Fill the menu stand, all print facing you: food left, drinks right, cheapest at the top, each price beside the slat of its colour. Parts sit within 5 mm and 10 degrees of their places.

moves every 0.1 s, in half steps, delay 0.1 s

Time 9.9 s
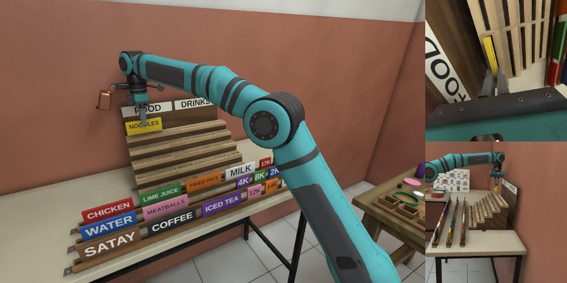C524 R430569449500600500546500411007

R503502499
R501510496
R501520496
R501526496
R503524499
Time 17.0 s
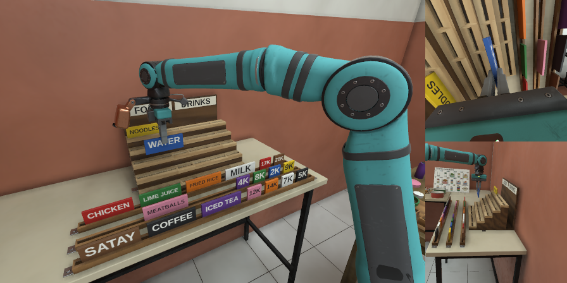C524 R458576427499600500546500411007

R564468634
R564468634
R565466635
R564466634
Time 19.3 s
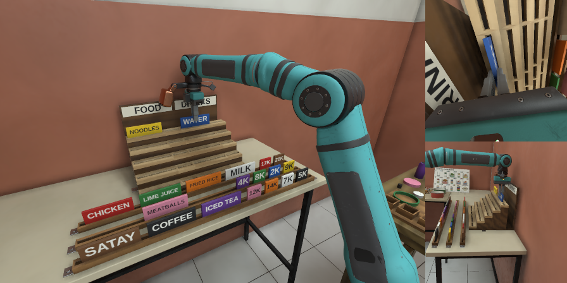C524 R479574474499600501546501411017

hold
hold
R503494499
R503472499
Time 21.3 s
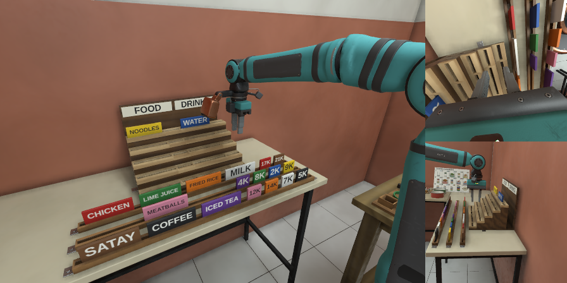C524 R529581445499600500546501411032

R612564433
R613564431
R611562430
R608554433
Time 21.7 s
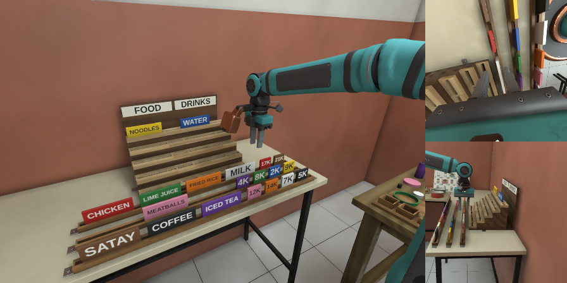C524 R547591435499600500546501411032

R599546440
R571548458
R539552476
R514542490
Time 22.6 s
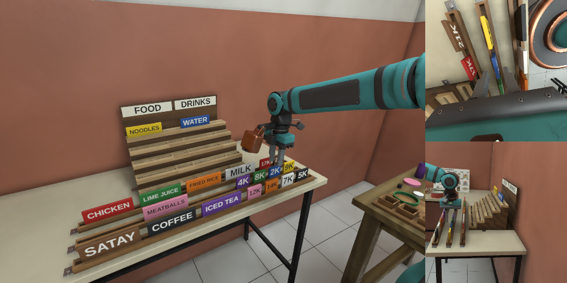C524 R560603427499600500546501411032

hold
R498498499
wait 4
R503524499501500498500
R503548497
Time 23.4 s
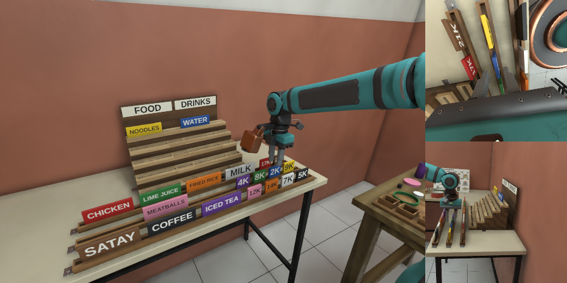C524 R560603427499600500546501411032

R503558497
R501546496
hold
hold
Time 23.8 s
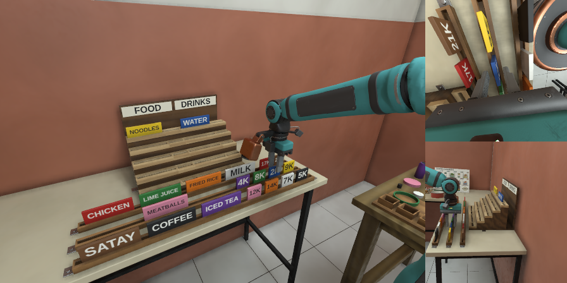C524 R560611427500600500546500411032

hold
R501498498500500500468
hold
hold
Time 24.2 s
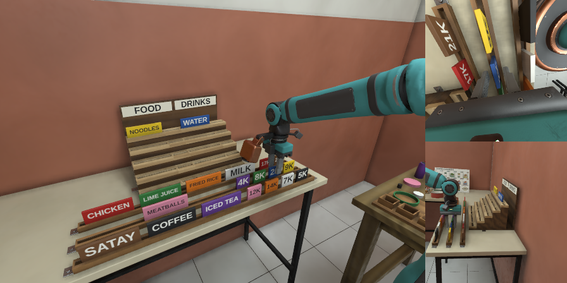C524 R560612427500600500546500411020

hold
R501496498
R501480498
R499458502
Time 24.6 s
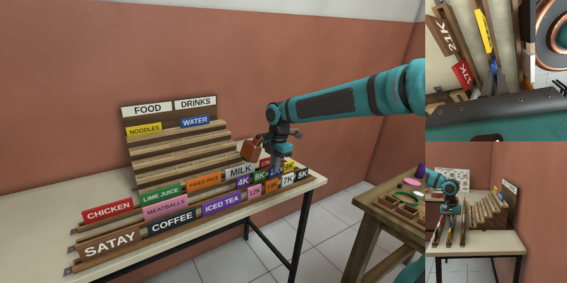C524 R560611427500600500546500411007

R489436513
R474424529
R454422551
R436426570
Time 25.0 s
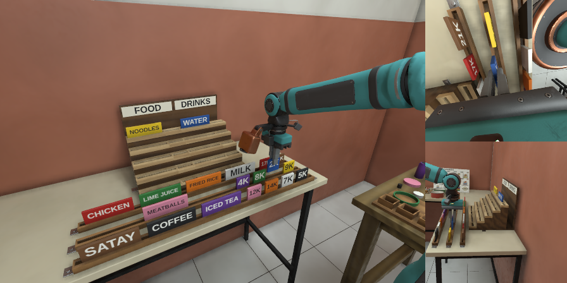C524 R557601430500600500546500411007

R422432584
R416438590
R415442592
R415444592
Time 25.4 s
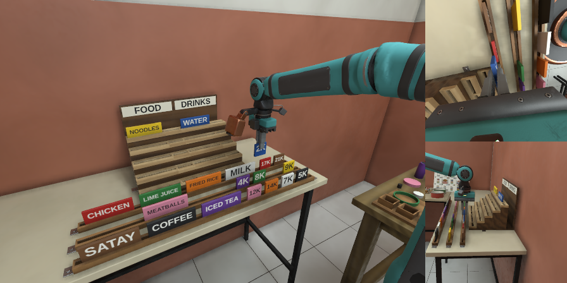C524 R544591444500600500546500411007

R415444592
R415444592
R415444592
R415444592
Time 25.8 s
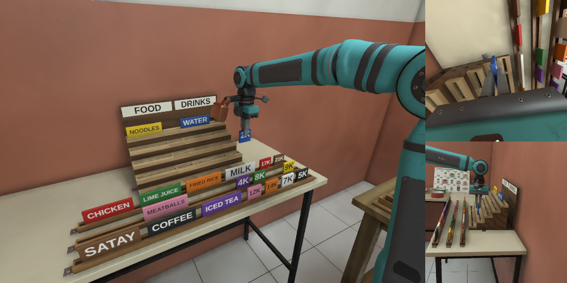C524 R530582459500600500546500411007

R417442593
R417442593
R417442591
R418442589
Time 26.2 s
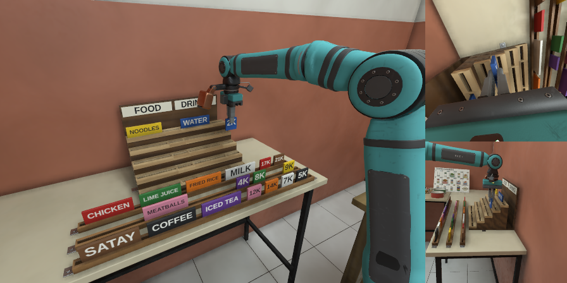C524 R516573474500600500546500411007

R425442581
R438448571
R459480547
R481514523
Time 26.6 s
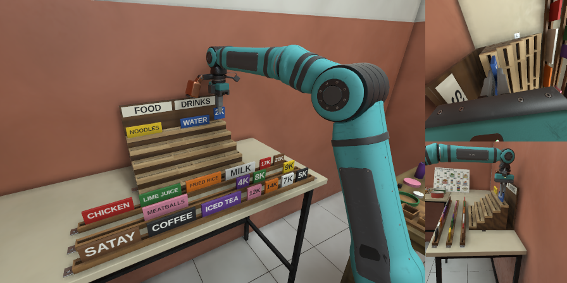C524 R505565486500600500546500411007

R496526505
R503518499
hold
hold
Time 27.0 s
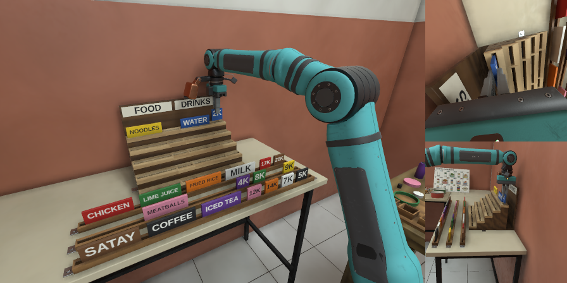C524 R504569487500600501546500411007

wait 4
R505496498
hold
hold
R503504497499500502500
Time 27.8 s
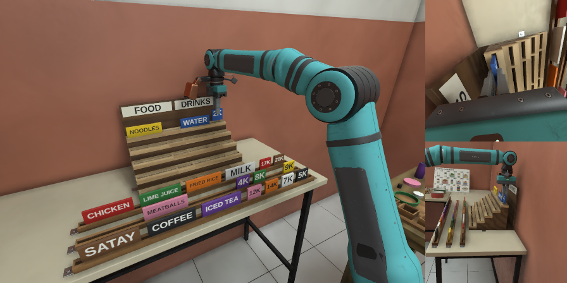C524 R504569487500600500546500411007

R503512497
R503522497
R503526497
R503524499
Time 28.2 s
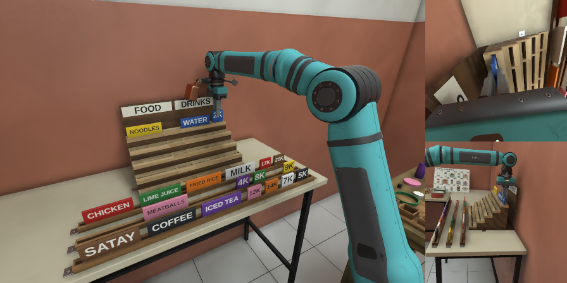C524 R504572487500600500546500411007

R503518499500500500514
hold
hold
hold
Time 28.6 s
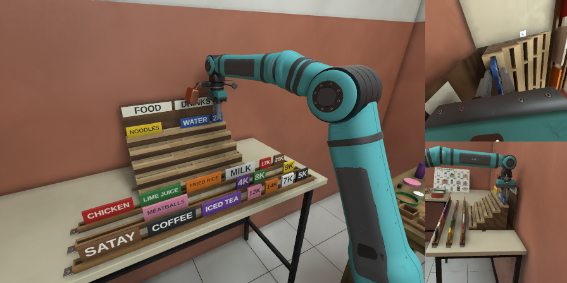C524 R504575487500600500546500411021

R503492499
R503472499
R503448497
R507420494
R515408488500500500511
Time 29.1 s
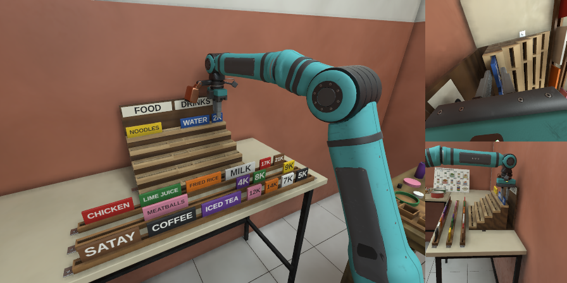C524 R504570487500600500546500411021

R540416472
R569440453
R592482436
R602518427
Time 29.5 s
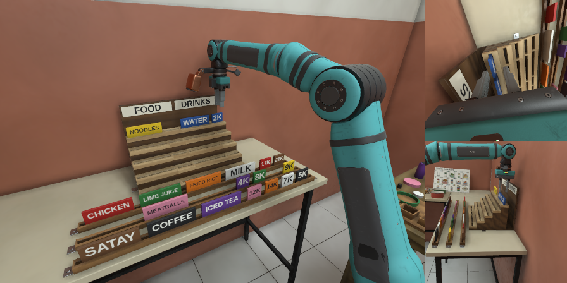C524 R509559484500600500546500411032

R602548425
R600560424
R602564425
R602564425
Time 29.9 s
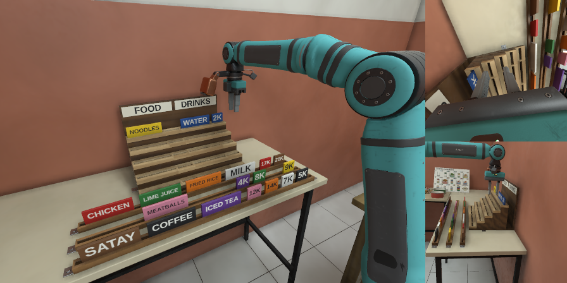C524 R527566471500600500546500411032

R602564425
R602564427
R602564425
R602566427
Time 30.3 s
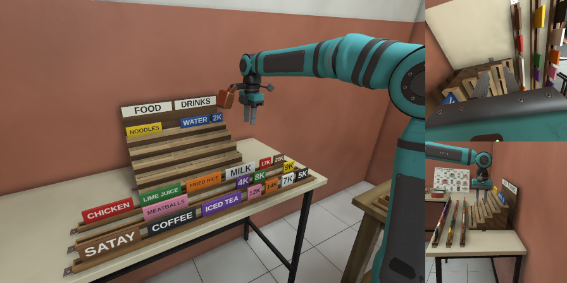C524 R543576460499600500546500411032

R602566427
R600564426
R600564424
R600562424
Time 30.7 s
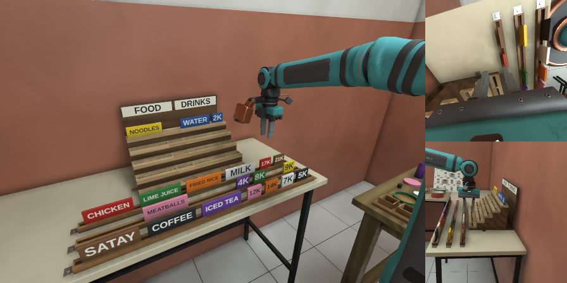C524 R559587448499600500546500411032

R597554427501500498500
R588548434
R562548454
R535550474
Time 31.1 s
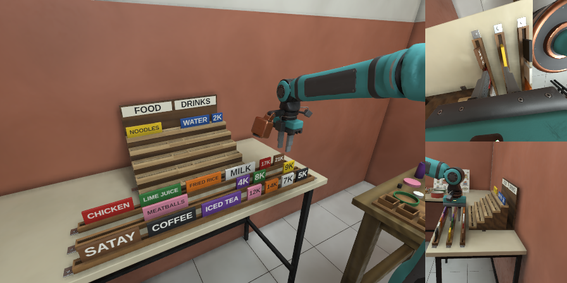C524 R574597437500600500546500411032

R512540491
hold
hold
hold
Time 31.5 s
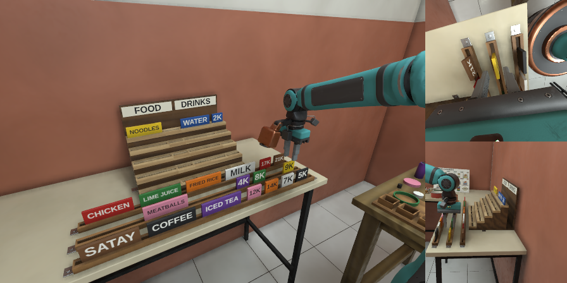C524 R577603435500600500546500411032

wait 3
R498500499
hold
hold
R499526497
R497550497
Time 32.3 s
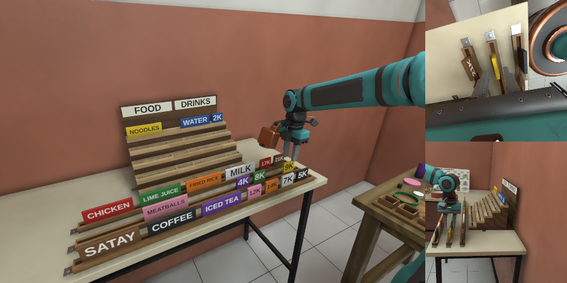C524 R577603436500600500546500411032

R496558499
R498544499
R499522497
R501508498
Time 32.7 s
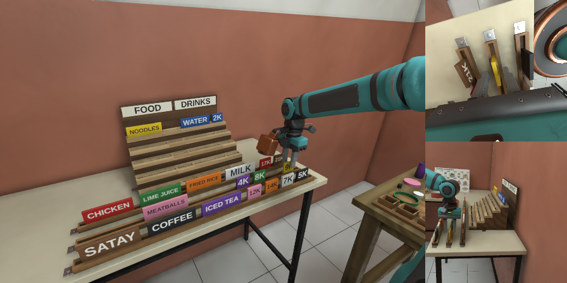C524 R576612436500600500546500411032

hold
R501498498500500500468
R501498498
hold
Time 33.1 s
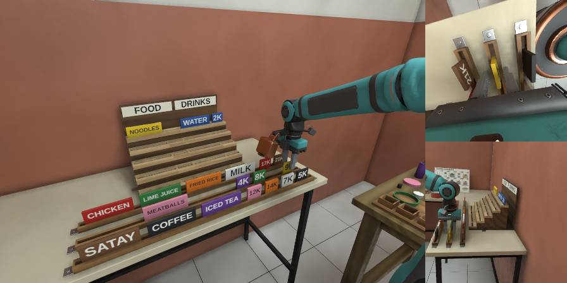C524 R576612435500600500546500411022

hold
R501494498
R501478498
R496458499
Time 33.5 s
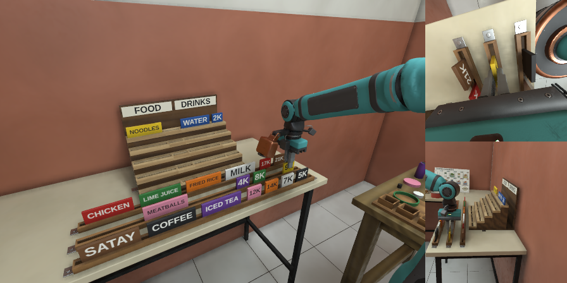C524 R576612435500600500546500411007

R475440504
R449432511
R415434518
R391438524
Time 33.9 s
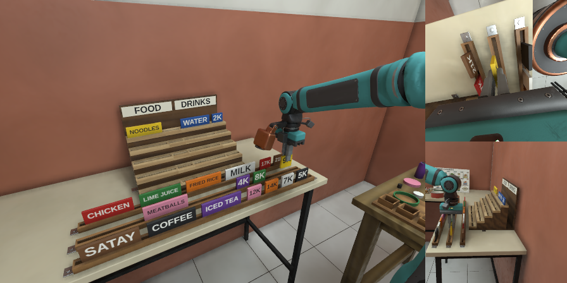C524 R572603436500600500546500411007

R375442527
R369446526
R366446528
R366448528
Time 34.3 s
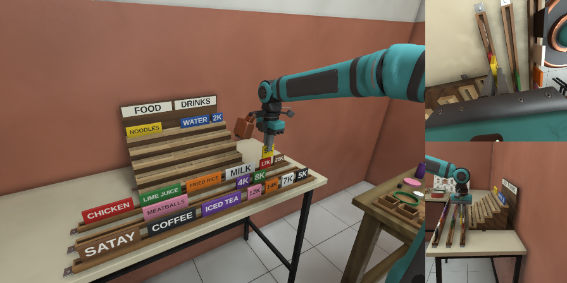C524 R550593441501600500546500411007

R366448528
R366448528
R366448528
R368448528
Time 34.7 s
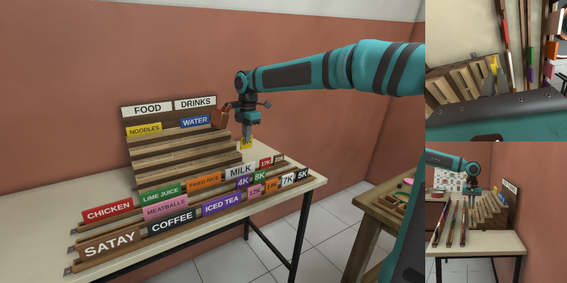C524 R528585446501600500546500411007

R368448528
R368450528
R368448528
R368448528
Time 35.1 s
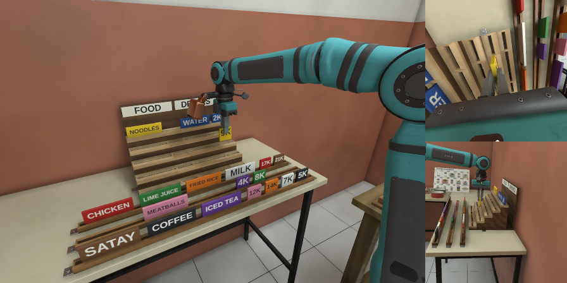C524 R507577450501600500546500411007

R368448528
R370448529
R370448529501500503500
R371448527
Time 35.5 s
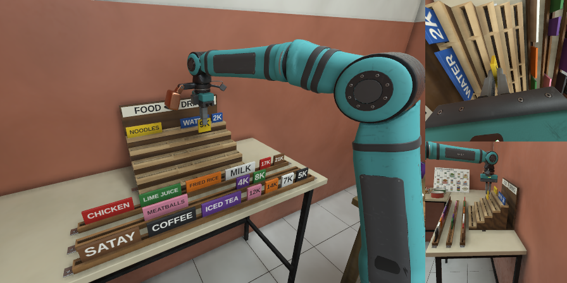C524 R485569455501600500546500411007

R371444527
R373440526499500502500
R382426525
R398418522
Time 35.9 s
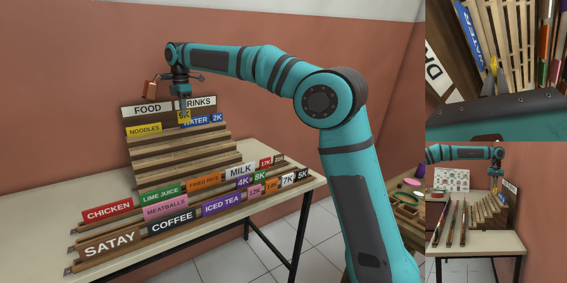C524 R464560459500600500546500411007

R428432516
R459466508
R484528503
R498580499
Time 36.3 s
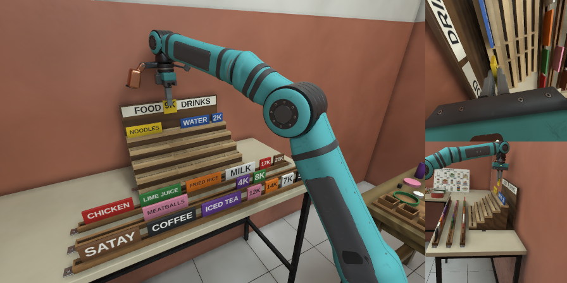C524 R454553462500600500546500411007

R503600499
R503588499
R503554499
hold
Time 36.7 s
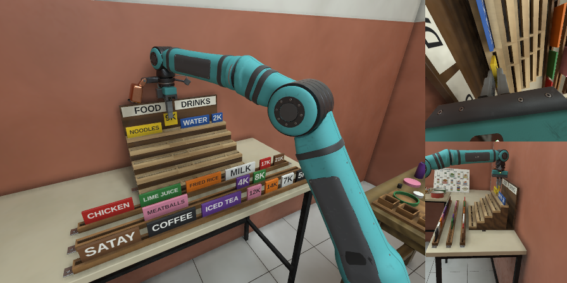C524 R454567462500600500546500411007

hold
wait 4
R504496500
hold
hold
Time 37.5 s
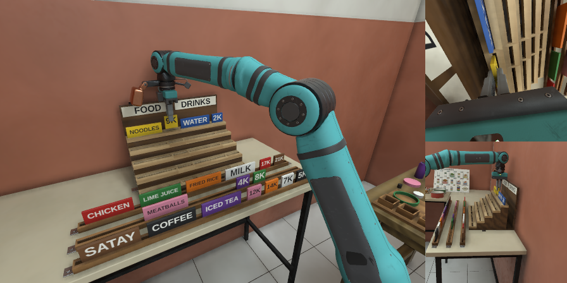C524 R454569462500600500546500411007

R503502497
R502510494
R502520494502500501500
R501526496
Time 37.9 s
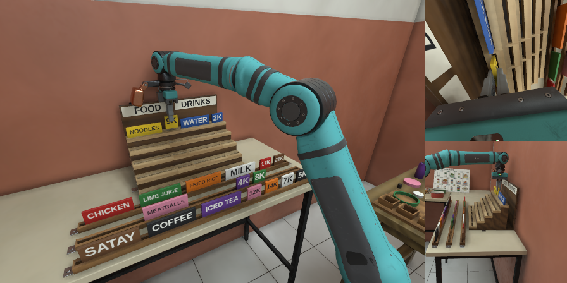C524 R454570462500600500546500411007

R503524499
R503516499500500500514
hold
hold
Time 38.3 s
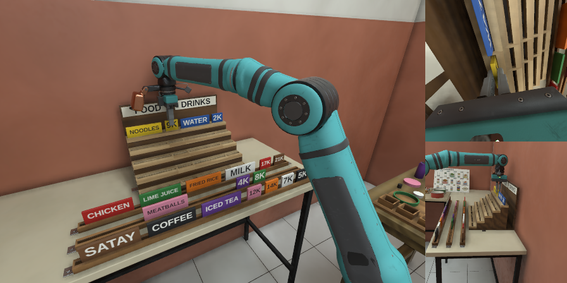C524 R454574461500600500546501411021

R503498499
R503494499
R503474499
R501448496
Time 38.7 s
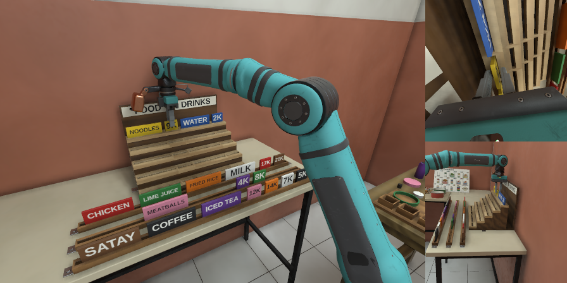C524 R454574461500600500546500411021

R503418491
R503402480500500500511
R507416445
R510446408
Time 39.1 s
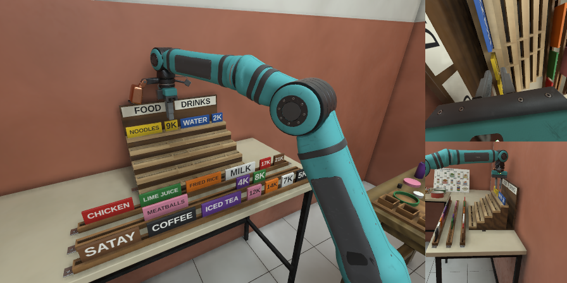C524 R455562460500600500546500411031

R514494380
R517530368
R517558368
R515570367
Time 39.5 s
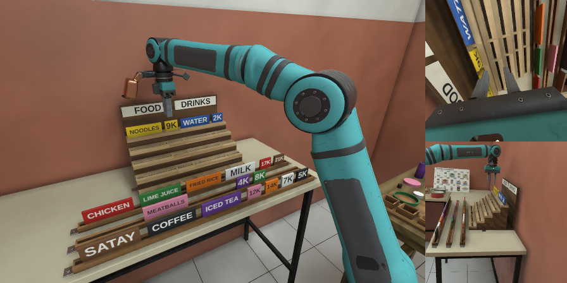C524 R456560445500600500546500411032

R515572367
R517572368
R517572368
R516572370
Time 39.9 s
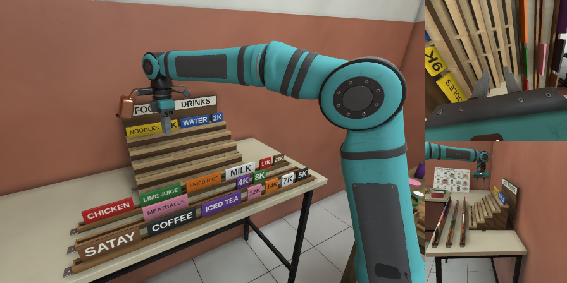C524 R459574421500600501546501411032

R516572370
R515572367
R517570368
R517568368
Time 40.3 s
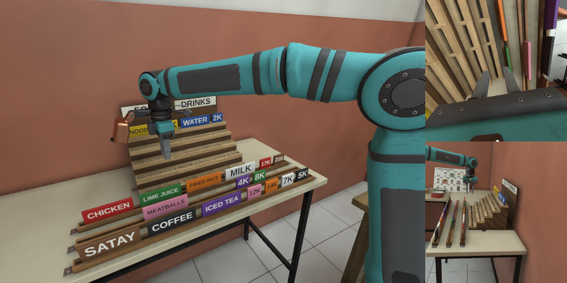C524 R461586400500600501546501411032

R515560371
R514554381
R510554414
R506554453
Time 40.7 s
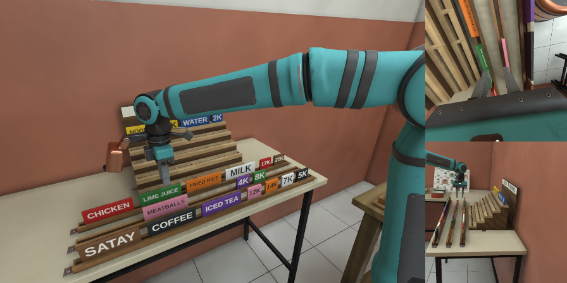C524 R463596380500600501546501411032

R504542482
hold
R503506499500500500500
hold
